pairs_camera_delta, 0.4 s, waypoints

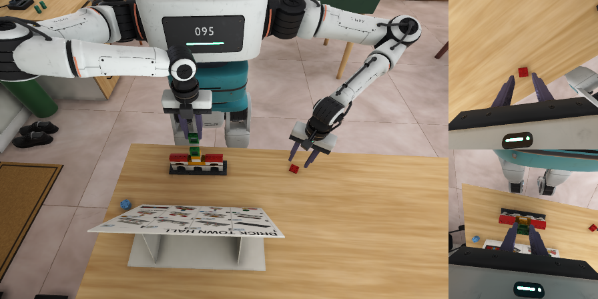R -100 -49 694, -1 56 83, 100 2 0, 31. L 277 41 790, -1 56 83, -88 -41 26, 48. Base. Camera 741, 1 -56 -83

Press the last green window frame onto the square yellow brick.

R: position x=+0 y=+10 z=+13 rotation rx=-0.1 ry=+0.0 rz=-0.2 grip=-31 | L: position x=+0 y=+0 z=+0 | base forward=+0 left=+0 turn_left=+0.0
